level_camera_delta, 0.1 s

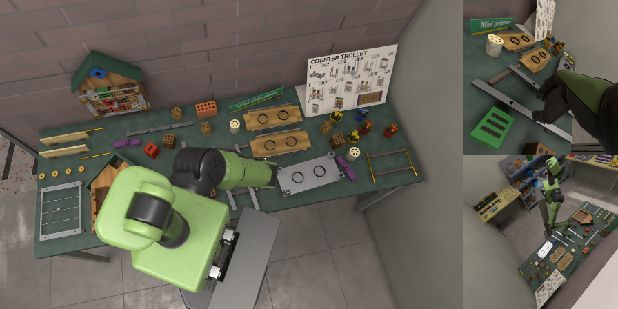R -51 1291 458, 6 100 -1, 94 -5 35, 30, tips 15 24 124, 24 69 126, 6 69 125, -10 40 66. Base. Camera 1381, -1 92 38, 100 1 0

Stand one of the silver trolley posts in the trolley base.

R501503496500503499501t500500500i500500500m500499499r500500500
